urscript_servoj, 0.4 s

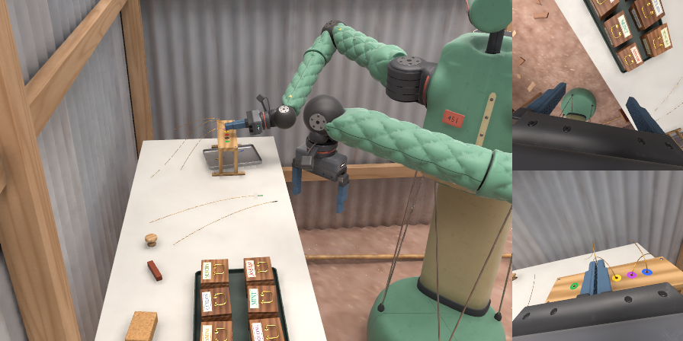R joints 84 125 -114 137 -24 -60 111, 392 -767 949, 70 -70 -14, -71 -71 0, 2. L joints 94 15 -80 88 -87 101 -107, 783 -114 1092, 0 0 -100, 0 -100 0, 110. Torso joints 617. Camera 1665 442 1740, -67 -56 -49, -65 76 0
servoj([1.4714, 2.1790, -1.9935, 2.3945, -0.4110, -1.0449, 1.9376]) # right
rq_move(250) # right
servoj([1.6372, 0.2660, -1.3973, 1.5354, -1.5159, 1.7603, -1.8615]) # left
rq_move(0) # left
set_torso([0.617])

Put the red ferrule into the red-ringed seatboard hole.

servoj([1.4783, 2.1668, -2.0307, 2.3818, -0.4446, -1.0545, 1.9614]) # right
rq_move(245) # right
